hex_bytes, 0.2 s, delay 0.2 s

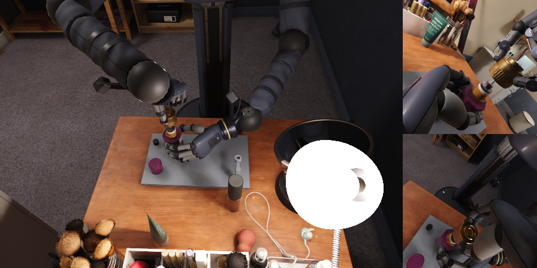R -115 505 473, 0 100 0, 9 0 100, 35, tips 15 22 124, 24 72 125, 6 72 125, -10 43 56, -22 42 51. L -113 603 472, -92 22 32, 33 0 94, 46, tips 16 -16 124, 21 -76 125, 4 -76 125, -13 -76 122, -27 -71 109. Camera 674, -4 78 62, 100 5 0

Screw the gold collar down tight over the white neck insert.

7FF7FC8DE800800800CB4800800800800800800800800800800800800800800800800800800800800800AC5800800800800800800800800800800800800800800800
